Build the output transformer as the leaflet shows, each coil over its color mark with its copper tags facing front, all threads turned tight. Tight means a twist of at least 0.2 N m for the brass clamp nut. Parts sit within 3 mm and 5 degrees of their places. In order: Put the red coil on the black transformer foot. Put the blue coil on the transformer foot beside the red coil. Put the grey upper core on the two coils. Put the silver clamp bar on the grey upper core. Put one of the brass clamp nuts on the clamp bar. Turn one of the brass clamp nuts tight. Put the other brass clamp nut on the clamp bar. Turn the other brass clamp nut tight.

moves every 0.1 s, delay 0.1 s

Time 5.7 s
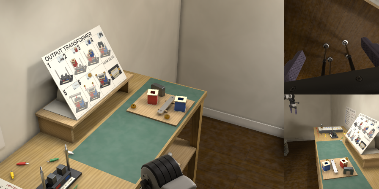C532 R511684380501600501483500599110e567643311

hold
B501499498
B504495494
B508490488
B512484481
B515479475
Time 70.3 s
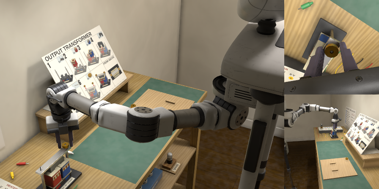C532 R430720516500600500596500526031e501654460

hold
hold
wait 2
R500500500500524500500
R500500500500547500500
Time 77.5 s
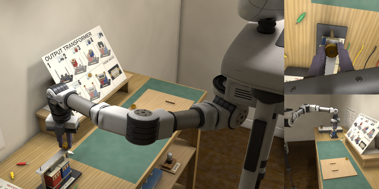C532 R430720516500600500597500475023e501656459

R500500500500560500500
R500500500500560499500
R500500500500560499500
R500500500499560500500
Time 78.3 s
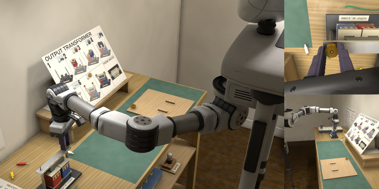C532 R430720515500600500464500407023e501661458

R500500501499561500500
R500500501499560500500
R500500501499560500500
R500500502500560499500
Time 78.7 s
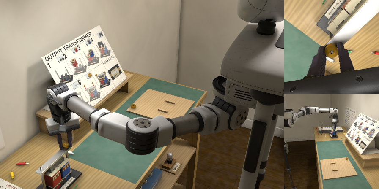C532 R430720515500600500406500466023e501663458

R500500502500560499500
R500500502500560499500
R500500501499561500500
R501500501499561500500
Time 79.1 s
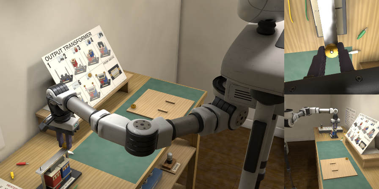C532 R430720515500600500412500547023e500664458

R501500501499560499500
R501500501499560499500e499505501
R501500501499560499500
R501500501499560499500
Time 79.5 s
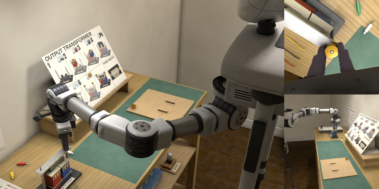C532 R430720515500600500477500597023e500666458

R501500501499556499510
R501500501499537500508
R501500501499516500500
hold
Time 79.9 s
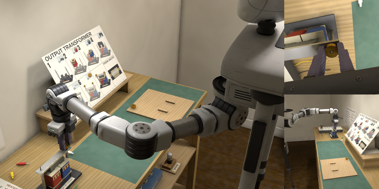C532 R430720515500600501547500588023e500667458

hold
hold
R500500499500495500500
R500500499500476500500
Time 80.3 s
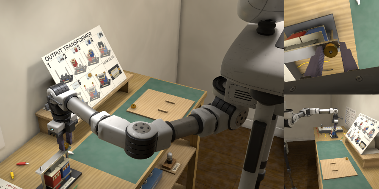C532 R430720516500600500550500586031e500667458

R500500500500455500500
R500500500501443500500
R500500500501440500500
R500500500500440500500
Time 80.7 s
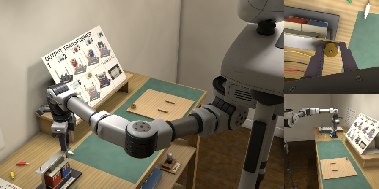C532 R430720516500600500500500600031e500666458

R500500501500440500500e499500501
R500500500500440501500
R500500499501440501500
R500500500501440500500
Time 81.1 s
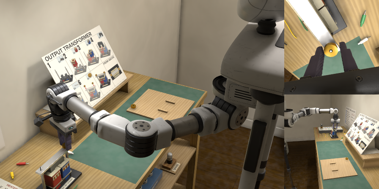C532 R430720516500600500425500566031e500665458

R500500500500440500500
R500500500500440500500
R500500500500440501500
R500500500501440501500
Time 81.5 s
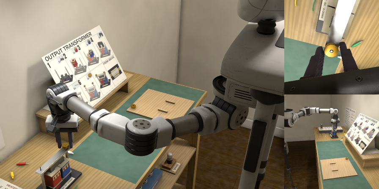C532 R430720516500600500401500488031e500664458

R500500500501440500500
R500500500500440500500
R500500500500440500500
R500500500500440501500
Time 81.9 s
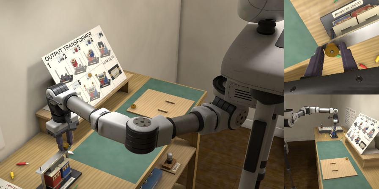C532 R430720516500600500443500418031e500662458

R500500500500440501500
R500500500501440500500
R500500500501440500500
R500500499500440500500
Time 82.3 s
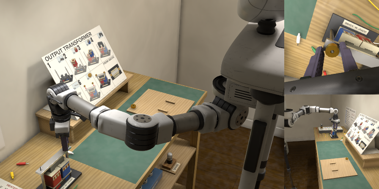C532 R430720516500600500524500403031e501659459

R500499500500440500500e500497501
R500500501500440501500
R500500500500440501500
R500500500500440500500
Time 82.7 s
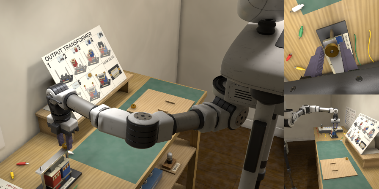C532 R430720516500600500589500454031e501658459

R500500500501444500483
R500500500500464500500
R500500500500485500500
hold
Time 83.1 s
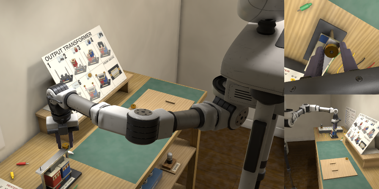C532 R430720516500600500597500524026e501655459

hold
hold
R500500500500524500500
R500500500500547500500
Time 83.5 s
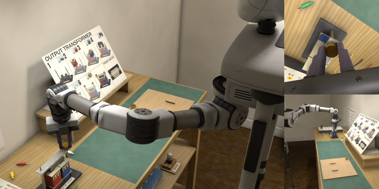C532 R430720516500600500597500524023e501655460

R500500500500559500500
R500500500500560499500
R500500500499560499500
R500500500499560500500
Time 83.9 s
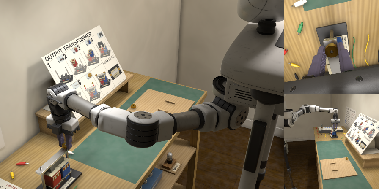C532 R430720516500600500584500446023e501657459

R500500500500560500500
R500500500500560500500
R500500501499560500500
R500500501499560499500
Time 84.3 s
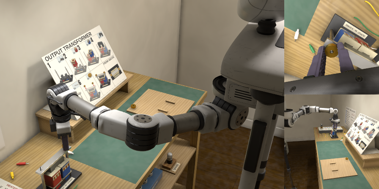C532 R430720515500600500515500401023e501659458

R500500501499560499500
R500500501500560500500
R500500501500561500500e499509499
R500500501500561500500
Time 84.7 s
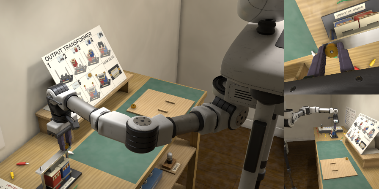C532 R430720515500600500436500423023e501661458

R500500501500560500500
R500500501500560500500
R500500501499560500500
R500500501499560500500
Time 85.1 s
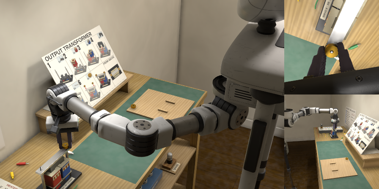C532 R430720515500600501400500497023e500664458

R500500501499560499500
R500500501500560499500
R501500501499560499500
R501500501499560499500
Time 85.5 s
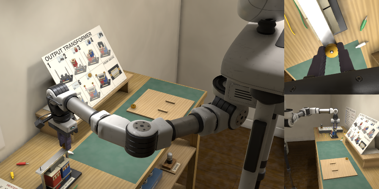C532 R430720515500600500431500573023e500665458

R501500501499561499500
R501500501500561499500
R501500501499560499500
R501500501499556499510
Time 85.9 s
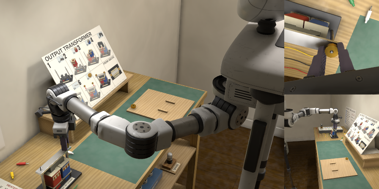C532 R430720515500600501509499600023e500666458

R501500501499537500508
R501500501500515500500
hold
R500500499500496499500
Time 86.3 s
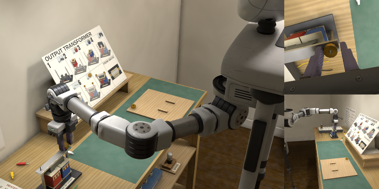C532 R430720516500600500550500586033e500666458

R500500499500476500500e499502501
R500500500500453500500
R500500500500440500500
R500499500500438500500
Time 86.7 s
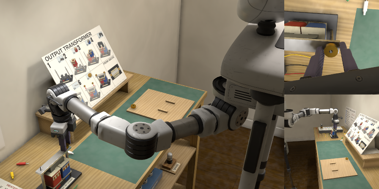C532 R430720516500600500510500600031e500667458

R500500500500438500500
R500500500500438501500
R500501500500438501500
R500500500501438500500
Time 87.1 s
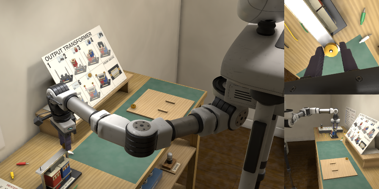C532 R430720516500600500430500571031e500665458

R500500500501438500500
R500500500500438500500e500500500
R500500500500439501500
R500500500500439501500
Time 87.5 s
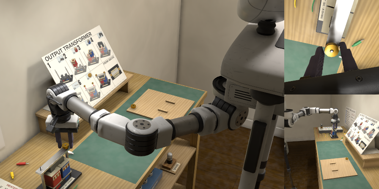C532 R430720516500600500400500492031e500664458

R500500499500438501500
R500500500501438500500
R500500500501438500500
R500500500501438500500
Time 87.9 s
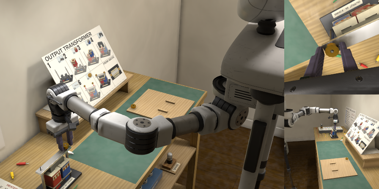C532 R430720516500600500442500419031e500663458

R500500500500438501500
R500500500500442501483
R500500500500462500500
R500500500
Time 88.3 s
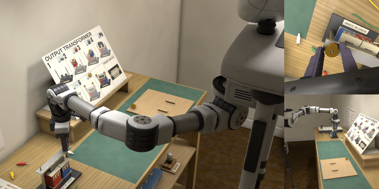C532 R430720516500600500520500402031e501660458

hold
R500500500500500500500
hold
hold
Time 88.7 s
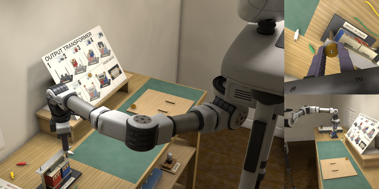C532 R430720515500600500526500403023e501660458

hold
R500500501500524500500
R500500501500548500500
R500500501500561500500
R500500501500562500500
